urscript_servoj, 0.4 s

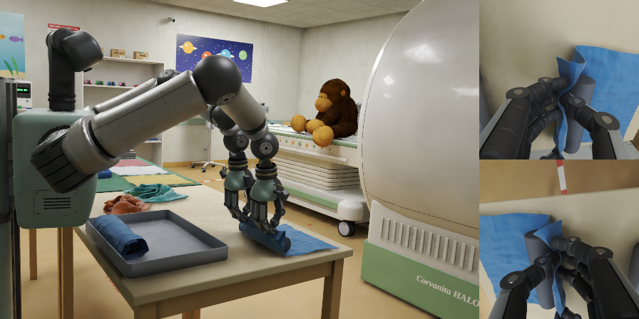R joints 126 22 -126 97 -60 22 -29, 591 -129 879, 15 4 -99, -97 -21 -15, 0, tips 0 -7 145, 23 -1 144, 0 9 147, -23 1 145. L joints 123 6 -118 92 -65 24 7, 560 9 877, 14 3 -99, 97 21 14, 0, tips 0 9 145, 23 2 144, 0 -8 147, -23 -1 145. Torso joints 571. Base. Camera 109 -1158 1233, 34 93 -15, 94 -34 5
servoj([2.1956, 0.3902, -2.1985, 1.6972, -1.0480, 0.3889, -0.5058]) # right
rq_move(255) # right
set_thumb([0.000, -0.007, 0.145]) # right
set_index([0.023, -0.001, 0.144]) # right
set_middle([0.000, 0.009, 0.147]) # right
set_ring([-0.023, 0.001, 0.145]) # right
servoj([2.1474, 0.0986, -2.0661, 1.6073, -1.1377, 0.4104, 0.1230]) # left
rq_move(255) # left
set_thumb([0.000, 0.009, 0.145]) # left
set_index([0.023, 0.002, 0.144]) # left
set_middle([0.000, -0.008, 0.147]) # left
set_ring([-0.023, -0.001, 0.145]) # left
set_torso([0.571])
set_base([0.000, 0.000, 0.0000])

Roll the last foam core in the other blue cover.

servoj([2.1822, 0.3765, -2.1976, 1.6519, -1.0199, 0.3424, -0.5223]) # right
set_thumb([0.000, 0.005, 0.139]) # right
set_middle([0.000, 0.000, 0.144]) # right
set_ring([-0.023, -0.002, 0.144]) # right
servoj([2.1610, 0.0777, -2.1090, 1.5652, -1.1160, 0.3801, 0.0963]) # left
rq_move(254) # left
set_thumb([0.000, -0.003, 0.139]) # left
set_index([0.023, 0.002, 0.143]) # left
set_middle([0.000, 0.002, 0.144]) # left
set_ring([-0.023, 0.002, 0.144]) # left
set_base([0.000, 0.000, -0.0001])
